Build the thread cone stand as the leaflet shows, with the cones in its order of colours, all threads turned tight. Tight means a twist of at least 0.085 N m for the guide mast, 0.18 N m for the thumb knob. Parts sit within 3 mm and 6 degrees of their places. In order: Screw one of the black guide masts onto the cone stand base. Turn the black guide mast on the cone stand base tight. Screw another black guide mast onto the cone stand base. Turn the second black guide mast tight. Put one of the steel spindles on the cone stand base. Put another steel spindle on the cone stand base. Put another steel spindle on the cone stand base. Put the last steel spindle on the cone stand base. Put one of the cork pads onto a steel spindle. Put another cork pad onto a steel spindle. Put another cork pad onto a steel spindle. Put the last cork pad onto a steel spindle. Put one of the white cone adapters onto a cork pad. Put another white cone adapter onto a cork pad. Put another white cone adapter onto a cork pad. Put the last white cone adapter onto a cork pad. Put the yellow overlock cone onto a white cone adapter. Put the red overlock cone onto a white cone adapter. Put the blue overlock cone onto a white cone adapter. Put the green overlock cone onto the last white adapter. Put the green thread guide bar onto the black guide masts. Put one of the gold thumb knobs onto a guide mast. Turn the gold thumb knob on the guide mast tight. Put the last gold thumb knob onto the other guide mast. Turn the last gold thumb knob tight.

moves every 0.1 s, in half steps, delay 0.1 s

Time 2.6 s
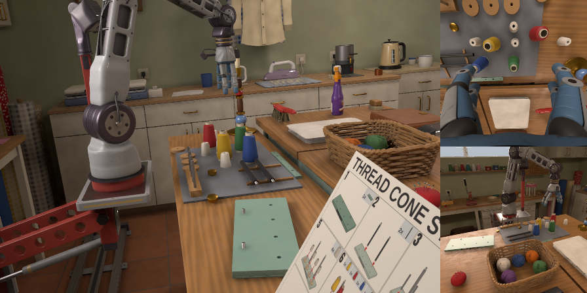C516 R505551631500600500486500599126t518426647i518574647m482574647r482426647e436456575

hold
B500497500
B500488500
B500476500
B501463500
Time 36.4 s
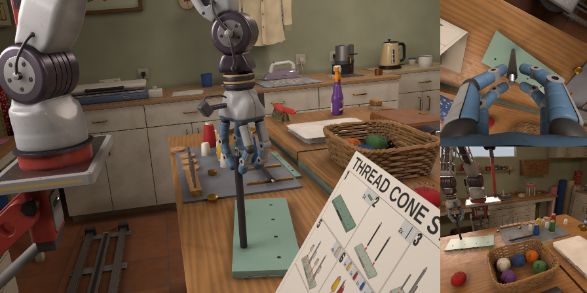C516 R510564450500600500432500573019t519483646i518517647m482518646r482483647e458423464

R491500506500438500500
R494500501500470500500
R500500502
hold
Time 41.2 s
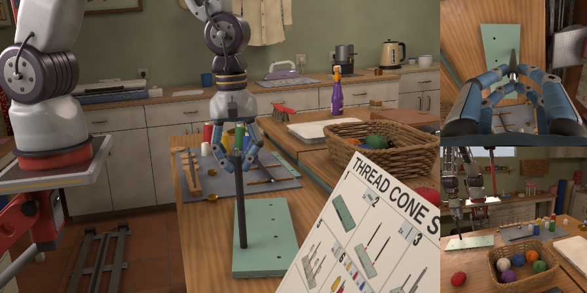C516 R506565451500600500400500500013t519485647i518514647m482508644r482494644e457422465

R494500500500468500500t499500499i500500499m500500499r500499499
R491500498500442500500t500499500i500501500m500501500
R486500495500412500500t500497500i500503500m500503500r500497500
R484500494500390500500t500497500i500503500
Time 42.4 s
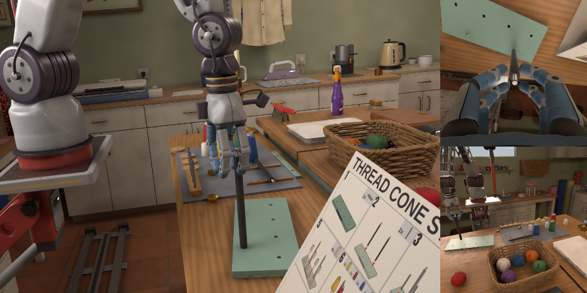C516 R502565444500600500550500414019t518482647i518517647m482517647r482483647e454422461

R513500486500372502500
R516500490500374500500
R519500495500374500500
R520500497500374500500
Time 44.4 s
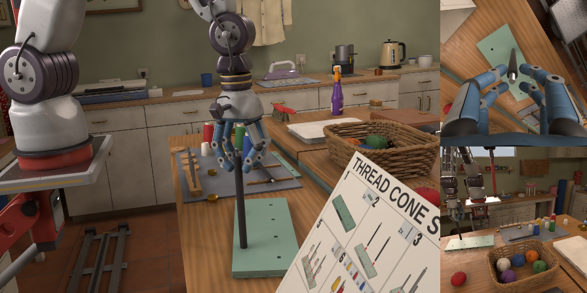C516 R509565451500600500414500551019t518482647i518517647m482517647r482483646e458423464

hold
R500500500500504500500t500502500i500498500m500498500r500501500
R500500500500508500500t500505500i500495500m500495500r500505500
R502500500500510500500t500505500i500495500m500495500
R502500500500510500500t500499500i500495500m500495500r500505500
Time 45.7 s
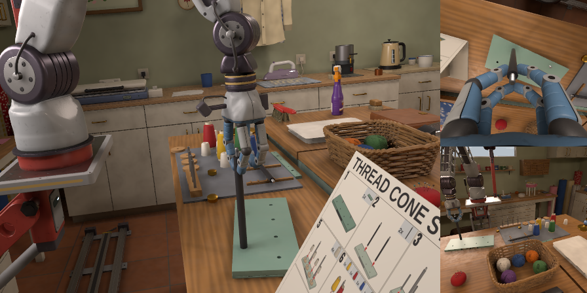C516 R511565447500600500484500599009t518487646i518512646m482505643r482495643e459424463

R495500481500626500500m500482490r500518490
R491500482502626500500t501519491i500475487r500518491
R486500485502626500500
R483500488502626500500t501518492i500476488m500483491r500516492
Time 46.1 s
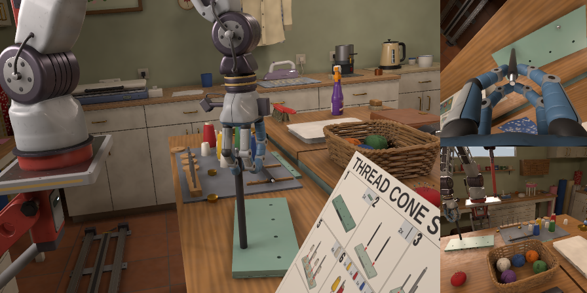C516 R510565443501600500565500576009t518487646i518512646m482505643r482495643e458424460

R479500491500626502500m500484492
R478500495500624502500t500517492i500477488
R477500500500624500500m500485492r500515492
R478500503502624500500t501516493i500478489r500514493
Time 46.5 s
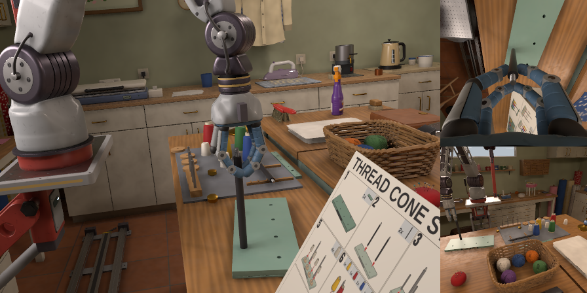C516 R506565442500600499599500489009t518487646i518513646m482505644r482495643e457423460

R480500509502626500500t501515493m500486493
R481500513502626500500i499478489
R484500517500626500500i499478489r500513493
R488500519500624500500
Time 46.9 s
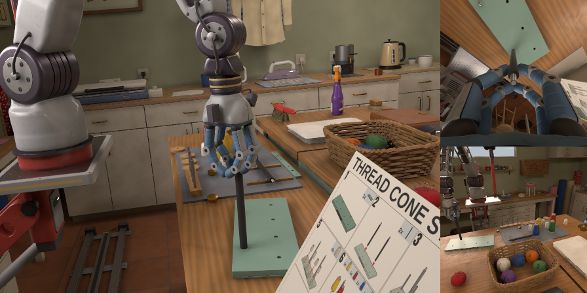C516 R503565443500600500564500423009t518488646i518513646m482505644r482495643e455422460

R493500520500624500500
R495500522502624500500
R501500522502626500500
R505500521500626500500
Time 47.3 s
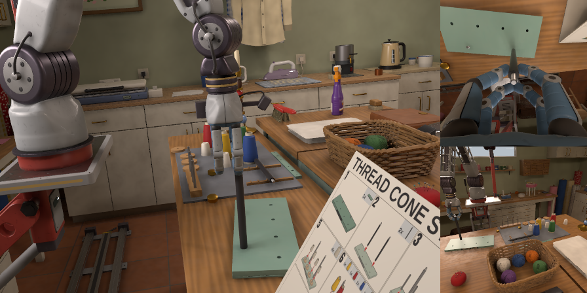C516 R502565447500600500483500401009t518488646i518513646m482505644r482494643e455422462

R509500520500624500500
R513500517500624500500
R516500513501624498500
R517500510500622498500
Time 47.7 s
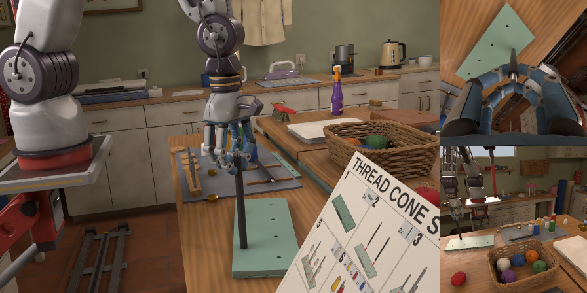C516 R504565450500600500414500449009t519487646i518513646m482505644r482494643e456422464

R516500506500604500500
R513500503500580500500
R506498500502546500500
hold
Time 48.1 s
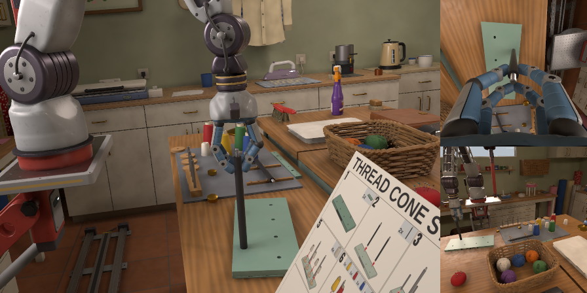C516 R506565451500600500400500504009t519487646i518513646m482505644r482494643e457423464

hold
hold
hold
R498500500498496500500t500511495i500482492m500489495r500510495
R498500500498492500500t500504499i500494498m500496499r500504499
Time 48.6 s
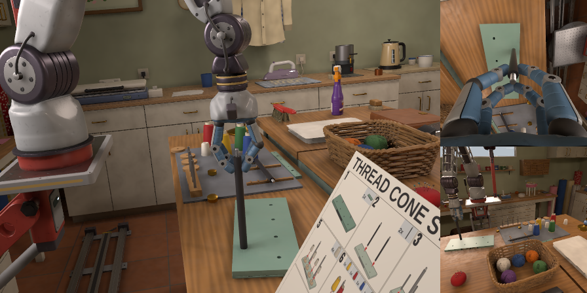C516 R506565451500600500400500503010t519487646i518513646m482505644r482494644e457423464

R498500500500490500500t500499500i500501500m500501500r500499500
R498500500500486500500
R494500500500468500500
R492500500500446500500t500500499i500501500m500501500r500499500
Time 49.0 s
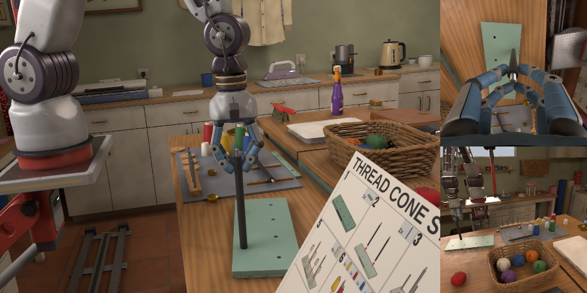C516 R506565451500600500400500491013t519485647i518514647m482507644r482493644e457422464

R486500495500418500500t500498500i500503500m500503500r500498500
R486500493500398500500t500497500i500504500r500497500
R485500489500386500500t500498500r500498500
R488500486500384500500i500501500m500505501r500495501
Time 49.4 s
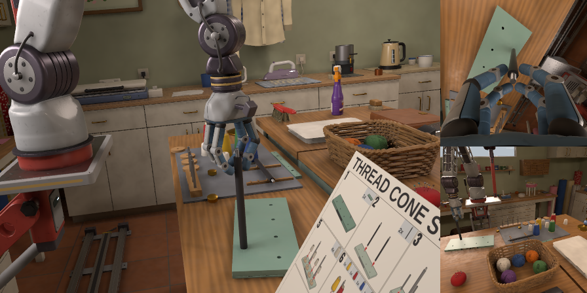C516 R503565450500600500433500425020t519482646i518518647m482510644r482490644e455422464

R490500484500382500500m500506502r500494502
R494500483500382500500m500506502r500494502
R498500482498382500500m500504501
R501500481498384500500m500503501r500497501
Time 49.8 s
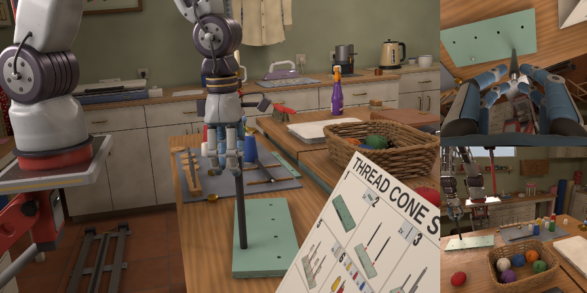C516 R502565447500600500498500400019t519482646i518518647m482516646r482484646e455422462

R504500483500384500500
R508500484500382500500
R511500485500382500500
R514500488500386500500
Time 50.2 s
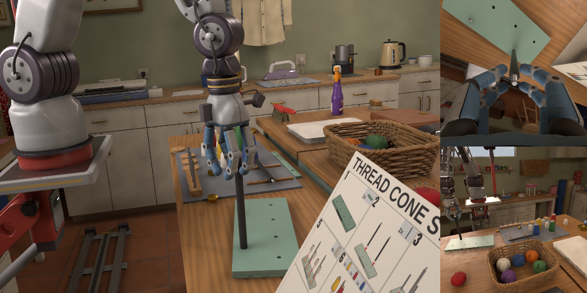C516 R503565443500600500578500437019t519482646i518518647m482517647r482483647e455422460

R512500491500404500500
R511500495498426500500
R506500499498458500500
hold
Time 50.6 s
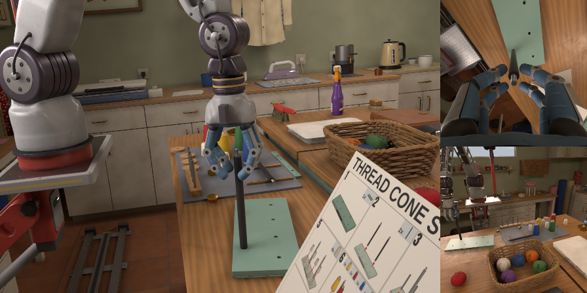C516 R505565442500600500597500476019t519482646i518518647m482517647r482483647e456423460

R500500500500498500500
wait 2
R498500500500504500500t500503500i500497500m500496500r500503500
R498500500500508500500t500504500i500495500m500495500r500505500
R498500500500510500500t500504500i500495500m500495500
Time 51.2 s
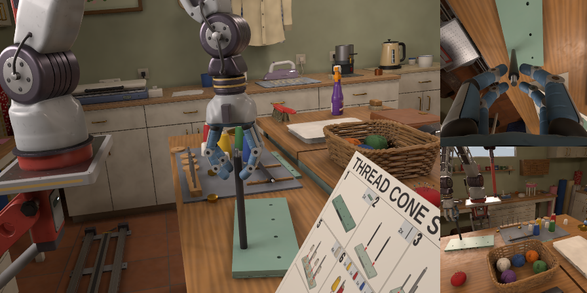C516 R505565442500600500597500475017t519484646i518517647m482516647r482484647e456423460

R498500500500510500500t500504500i500498500m500496500r500505500
R498500500500510500500t500505498i500492497m500492497r500507497
R498500500500514500500t500514493i500477489m500479489r500520490
R494500501500532500500t500521489i500467481m500471482r500528483
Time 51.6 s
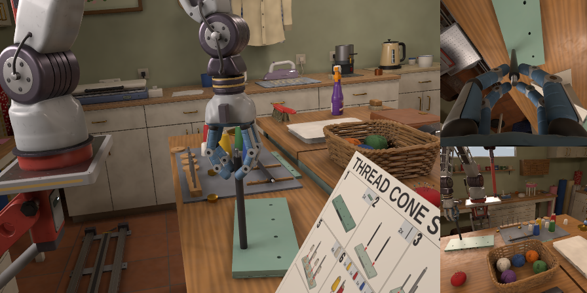C516 R505565442500600500595500468012t519487646i518515647m482508645r482491645e456423460

R491500504500554500500t500519490i500471484m500479487r500521487
R489498507502580500500i500471485m500479489r500521489
R488498509502602500500t500518491m500480489r500520489
R487498514500614500500
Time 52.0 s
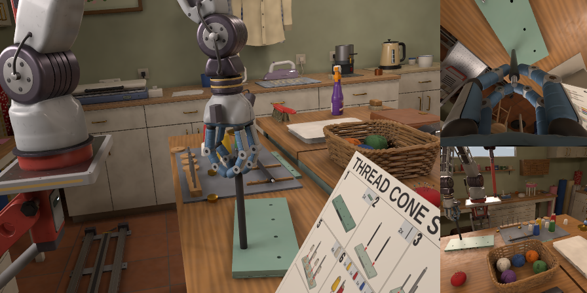C516 R503565444500600500566500425009t519488645i518513646m482505643r482494643e455422460

R490498517500616500500t499517492i500472486r500519489
R492498518502616500500i500473486m500481490r500519490
R496498517502616500500
R499498519500616500500t500516492m500482490r500518490
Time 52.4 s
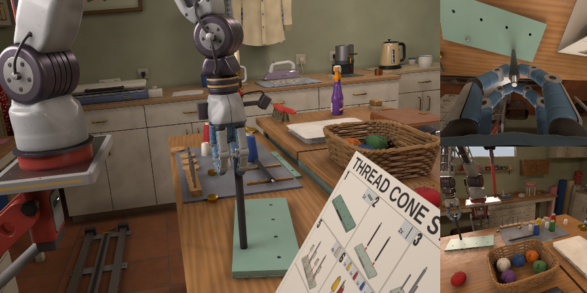C516 R502565446500600500503500400009t518488646i518514646m482505644r482494643e455422462

R502498518500616500500i500474487
R504498517502616500500t500516493m500483491r500517491
R508498516502616500500i500475488
R512498514500618500500
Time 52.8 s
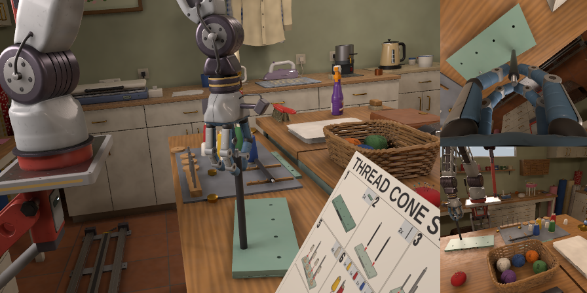C516 R503565449500600500430500428010t519488646i518513646m482505644r482494644e456422464

R513500511500614500500
R512500507500596500500t500515493i500477489m500485492r500515492
R510500506502574500500
R505500505500544500500t501514493i500479490m500486493r500514493
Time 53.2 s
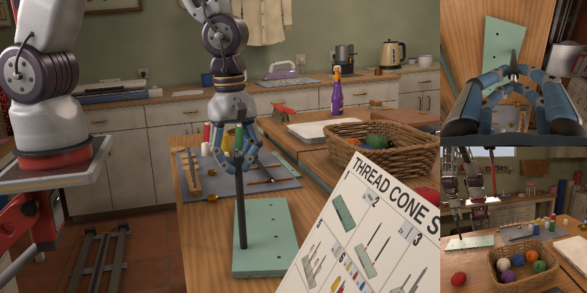C516 R506565451500600500400500491009t517488646i518513646m482505644r482494644e457423464

hold
hold
hold
R499500502502496500500t501508497i500489496m500493497r500507497
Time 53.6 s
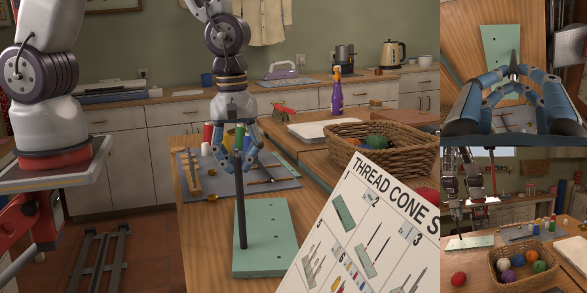C516 R506565451500600500400500504010t517487646i518513646m482505644r482494644e457423464

R499500502502492500500t500501500i500499500m500499500r500501500
R499500502500492500500t500499500i500501500m500501500r500499500
R499500502500488500500
R496500501500478500500t500499499i500500499m500501499r500500499
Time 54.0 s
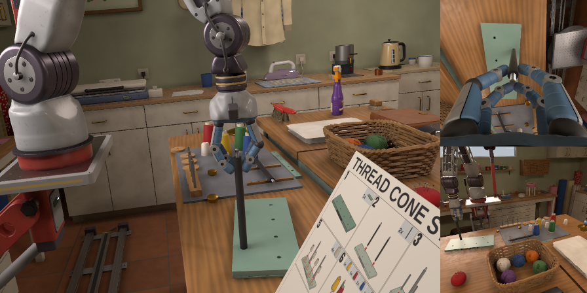C516 R506565451500600500400500498013t517485647i518515647m482507644r482492644e457423464

R494500500500464500500i500501500r500499500
R491500498500446500500t500497500i500503500m500503500r500497500
R489500497500434500500
R491500496500438500500m500504501r500496500
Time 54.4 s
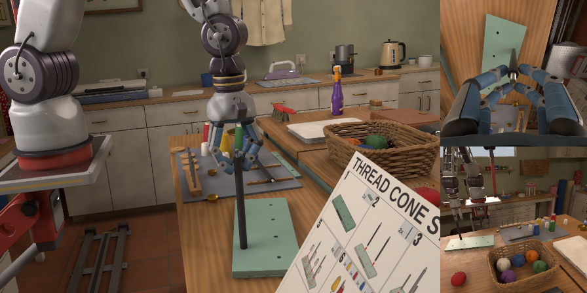C516 R504565451500600500406500465018t517483646i518517647m482509644r482490644e456422464

R493500498500452500500t501500500m500506501r500495501
R498500499500472500500m500507502r500494502
Rr500495502
hold
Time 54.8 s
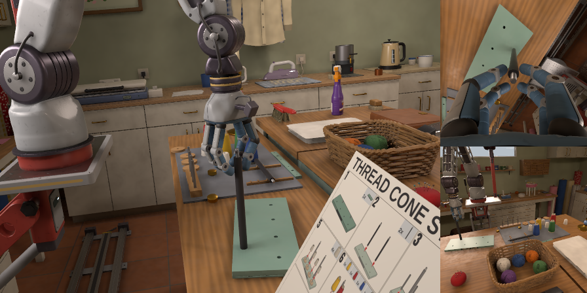C516 R504565451500600500417500444019t518483646i518518647m482516646r482484646e456422464

Rm500502501r500498501
hold
R500498500500502500500t500503500i500497500m500497500r500503500
R500498500500506500500t500504500i500495500m500495500r500505500
R502500500500510500500t500504500m500495500r500505500
R502500500500510500500t500504500i500495500m500496500r500504500
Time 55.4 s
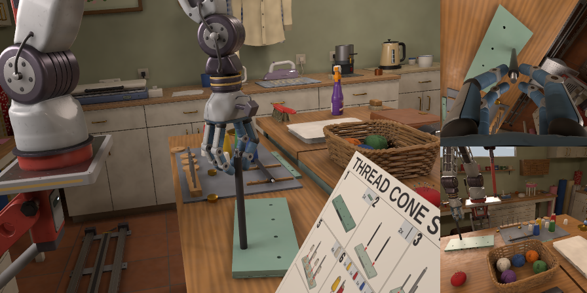C516 R504565451500600500416500446014t518485646i518515647m482514647r482486647e456422464

R502500501500510500500t500508497i500487495m500488495r500512495
R500500502500510500500t500516492i500475487m500478488r500522488
R502502501500518500500t500519490i500472484m500477486r500523486
R504500501500528500500t500516492i500475487m500483491r500517491
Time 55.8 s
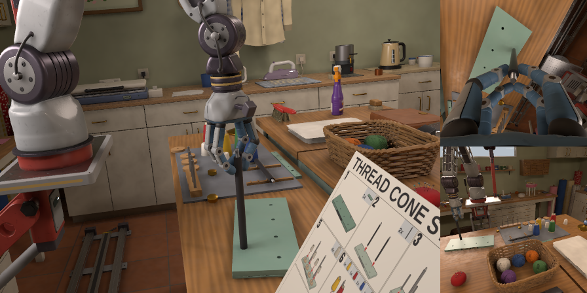C516 R504565451500600500411500455009t518488646i518513646m482505643r482495643e456422464

R507500502500542500500t500511495i500483493m500490496r500510496
R509500502500558500500t501509497i500486495m500493498r500507498
R509500502500562500500t501511496i500483493m500490496r500509496
R508500500500554500500t501513494i500481491m500488494r500512494
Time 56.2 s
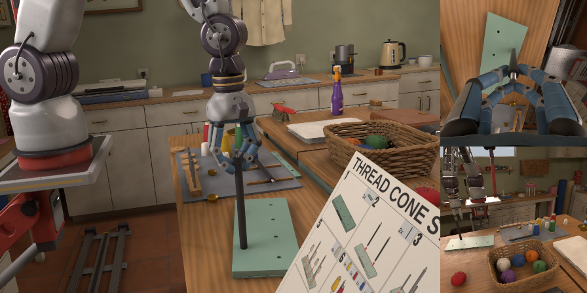C516 R505565451500600500401500483010t517487646i518513646m482506644r482494644e457422464

R506500499500536500500t501514493i500480490m500486493r500514493
Rt502515493i499479490
Rt502515493i499478490m500484492r500516492
Ri499478490m500485492r500515492
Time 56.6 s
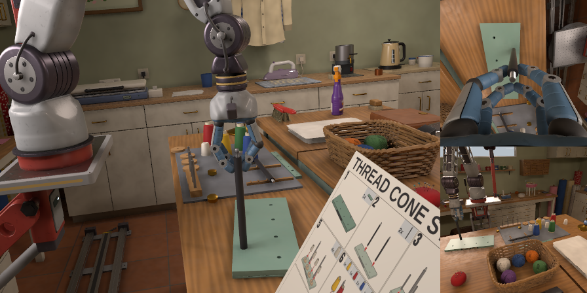C516 R506565452500600500400500504009t517488646i518512646m482505644r482494644e457423465

Ri499479490
Rt501511495i499484493m500489494r500511494
Rt500504498i500494498m500496498r500504498
R499502496t500499500i500501500m500501500r500499500
hold
Rt501500500
R500498498t501500500i500501500m500501500r500499500
R500490498t500498500i500502500m500502500r500498500
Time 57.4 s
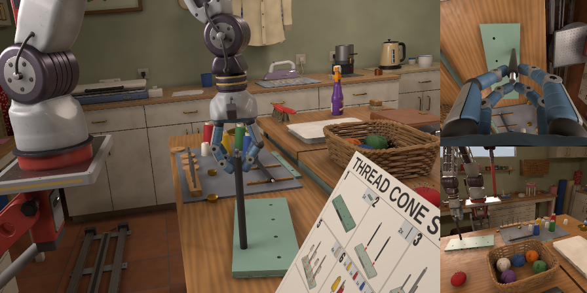C516 R506565451500600500400500504013t517485646i518514646m482507644r482493644e457423464

R500470500t500493500i500507500m500509501r500491501
R500446500t501489500i500509500m500513502r500487502
R500416500t501493500i500506500m500512502r500488502
R500394500t501498500i500503500m500508501
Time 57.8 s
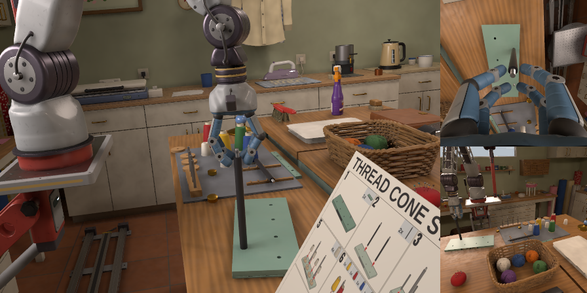C516 R506558451500600500400500504029t518477647i518521647m482517646r482483646e449418466

R499384504500494500500r500496501
R502388508500488502500
R501404514500476502500
R505424519500464500500m500501500
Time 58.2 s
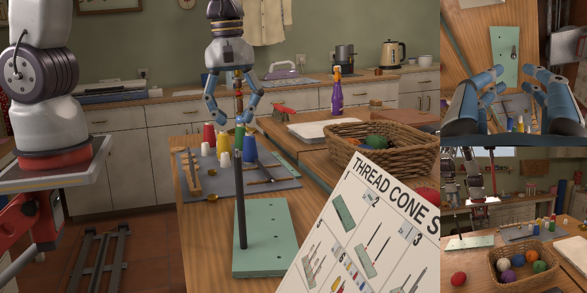C516 R507535452500600500400500499030t518476647i518523647m482522646r482478647e434412471

R508450531500446500500
R510476539500432502500
R512502548500416502500
R511518553500404500500
